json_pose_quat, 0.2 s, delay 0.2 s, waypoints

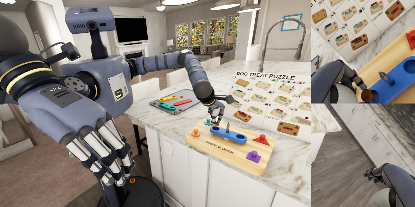R 367 -440 1232, 0 0 -100, 100 0 0, 96, tips 15 -12 123, 21 106 124, 4 106 125, -13 107 122, -28 104 102. L 570 79 1016, 0 0 -100, -50 -87 0, 10, tips 15 -29 124, 15 -64 126, 6 -44 69, -10 -41 62, -21 -40 56. Base. Camera 540 -584 1409, -35 85 -40, 94 34 -9
{"right": {"position": [0.367, -0.440, 1.232], "rotation": [0.000, -0.707, -0.707, 0.000], "gripper": 0.096, "thumb": [0.015, -0.012, 0.123], "index": [0.021, 0.106, 0.124], "middle": [0.004, 0.106, 0.125], "ring": [-0.013, 0.107, 0.122], "little": [-0.028, 0.104, 0.102]}, "left": {"position": [0.570, 0.079, 1.016], "rotation": [0.000, 0.966, -0.259, -0.003], "gripper": 0.010, "thumb": [0.015, -0.029, 0.124], "index": [0.015, -0.064, 0.126], "middle": [0.006, -0.044, 0.069], "ring": [-0.010, -0.041, 0.062], "little": [-0.021, -0.040, 0.056]}, "base": [0.000, 0.000, 0.000]}

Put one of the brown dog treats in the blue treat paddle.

{"right": {"position": [0.366, -0.440, 1.233]}, "left": {"position": [0.569, 0.079, 1.011], "rotation": [0.001, 0.966, -0.260, 0.000], "gripper": 0.000, "thumb": [0.015, -0.033, 0.124], "index": [0.015, -0.060, 0.125], "middle": [0.006, -0.043, 0.069]}}
